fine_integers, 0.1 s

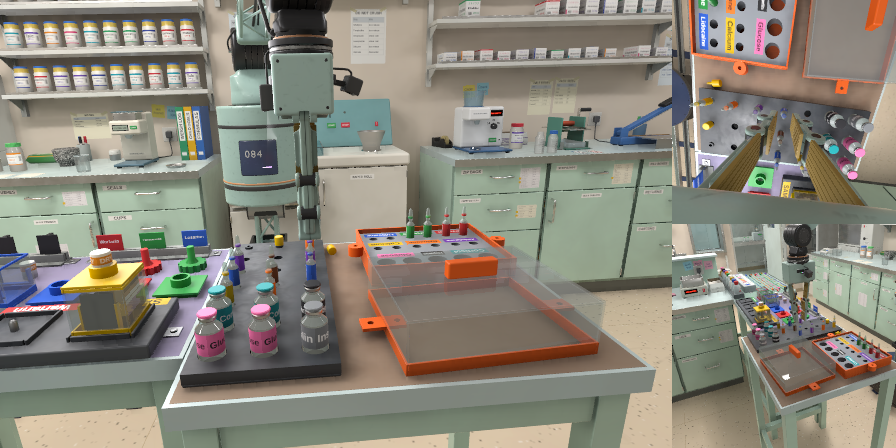R 937 147 124, 0 0 -100, 100 -1 0, 27. Base. Camera 1572 137 306, -96 8 -29, 9 100 -3
93740,14705,12350,22317,22093,-42,2695,0,0,0

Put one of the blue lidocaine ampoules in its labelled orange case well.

93734,14697,10795,22314,22080,-59,2697,2,-22,0
